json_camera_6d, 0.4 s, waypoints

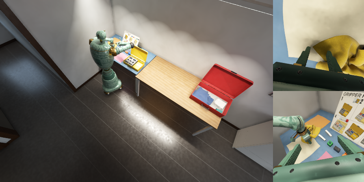R -348 -952 2249, -27 -43 86, 95 -26 17, 110. L -523 -950 2539, -2 50 86, -72 -61 34, 48. Base. Camera 1720, 1 -52 -86
{"right": {"position": [-0.348, -0.952, 2.249], "rotation": [-0.148, -0.863, -0.484, 0.950, -0.260, 0.173], "gripper": 0.110}, "left": {"position": [-0.523, -0.950, 2.539], "rotation": [-0.693, 0.615, -0.376, -0.720, -0.606, 0.336], "gripper": 0.048}, "base": [0.000, 0.000, 0.000]}

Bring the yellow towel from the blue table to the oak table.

{"right": {"position": [-0.348, -0.952, 2.249], "rotation": [-0.148, -0.862, -0.484, 0.950, -0.260, 0.173], "gripper": 0.110}, "left": {"position": [-0.525, -0.941, 2.557], "rotation": [-0.693, 0.615, -0.375, -0.720, -0.607, 0.336], "gripper": 0.048}, "base": [0.000, 0.000, 0.000]}
